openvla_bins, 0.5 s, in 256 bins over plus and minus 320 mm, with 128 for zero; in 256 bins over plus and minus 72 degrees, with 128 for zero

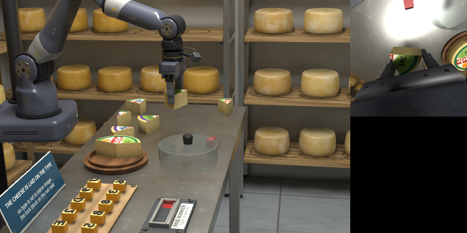R -1 -62 1853, 4 95 31, -30 31 -90, 68. Base. Camera 655, -3 -95 -31

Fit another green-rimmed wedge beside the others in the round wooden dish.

106 139 95 124 40 99 151 128 128 128
